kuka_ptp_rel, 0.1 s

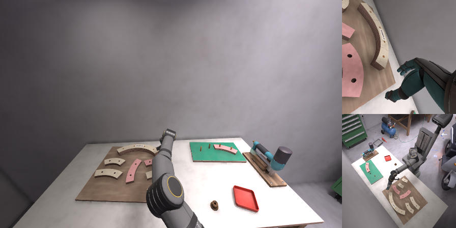R joints 130 -57 114 71 71 45 -46, 652 153 112, 11 -14 -98, 92 40 5, 58, tips 13 4 104, 17 75 105, 3 74 106. Torso joints 467. Base. Camera 32 153 671, 90 -6 -44, -7 -100 0

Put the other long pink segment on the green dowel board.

PTP_REL {A1 -2.33, A2 0.55, A3 0.07, A4 1.22, A5 -0.49, A6 -1.13, A7 -2.62}
GRIP(57.8)
